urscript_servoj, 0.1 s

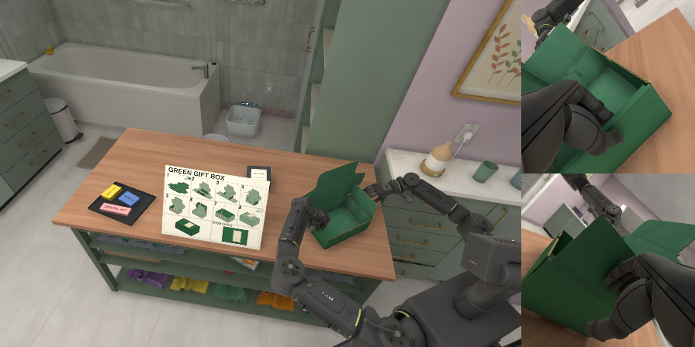R joints 69 52 -65 78 140 -60 -77, 577 -173 104, 15 53 -83, 11 83 55, 52, tips 13 7 104, 18 71 105, 3 72 105, -10 72 102, -24 74 92. L joints 91 39 -93 83 125 -63 -59, 542 95 70, -1 -7 -100, 5 100 -7, 3, tips 13 -26 104, 17 -43 106, 3 -42 104, -10 -41 102, -23 -39 91. Torso joints 609. Base. Camera 10 671 1074, 64 -32 -70, -38 -92 8
servoj([1.2003, 0.9011, -1.1390, 1.3557, 2.4428, -1.0546, -1.3372]) # right
rq_move(89) # right
set_thumb([0.013, 0.007, 0.104]) # right
set_index([0.018, 0.071, 0.105]) # right
set_middle([0.003, 0.072, 0.105]) # right
set_ring([-0.010, 0.072, 0.102]) # right
set_little([-0.024, 0.074, 0.092]) # right
servoj([1.5839, 0.6829, -1.6161, 1.4403, 2.1804, -1.1072, -1.0212]) # left
rq_move(244) # left
set_thumb([0.013, -0.026, 0.104]) # left
set_index([0.017, -0.043, 0.106]) # left
set_middle([0.003, -0.042, 0.104]) # left
set_ring([-0.010, -0.041, 0.102]) # left
set_little([-0.023, -0.039, 0.091]) # left
set_torso([0.609])
set_base([0.000, 0.000, 0.0000])

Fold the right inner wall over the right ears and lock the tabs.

servoj([1.1863, 0.8926, -1.1240, 1.3831, 2.4569, -1.0532, -1.3477]) # right
rq_move(87) # right
set_index([0.018, 0.072, 0.105]) # right
set_little([-0.023, 0.073, 0.092]) # right
servoj([1.5826, 0.6816, -1.6162, 1.4394, 2.1804, -1.1073, -1.0237]) # left
rq_move(255) # left
set_thumb([0.010, -0.058, 0.088]) # left
set_index([0.015, -0.018, 0.092]) # left
set_middle([0.004, -0.035, 0.100]) # left
set_ring([-0.010, -0.039, 0.102]) # left
set_little([-0.022, -0.040, 0.091]) # left
set_base([0.000, 0.000, -0.0001])
